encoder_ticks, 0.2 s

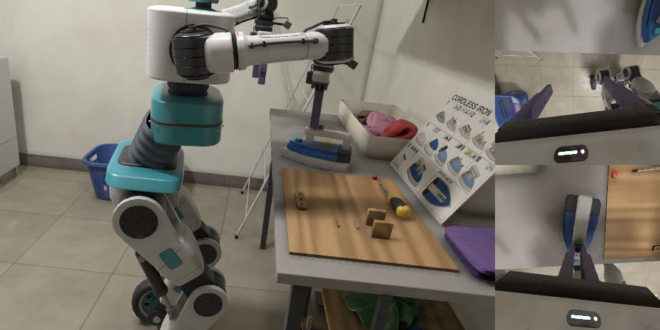R joints 99 2 -94 80 -81 89 -80, 440 55 129, 0 0 -100, -37 -93 0, 14. L joints 109 85 -82 128 -71 110 -133, 299 356 211, 0 0 -100, 0 -100 0, 128. Torso joints 300. Base. Camera 30 -1151 451, 16 92 -36, 99 -13 10
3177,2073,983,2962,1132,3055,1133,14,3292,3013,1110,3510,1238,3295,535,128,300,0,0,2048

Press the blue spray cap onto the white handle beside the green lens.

3179,2073,985,2961,1135,3058,1132,0,3292,3013,1111,3510,1239,3295,535,128,301,0,0,2048
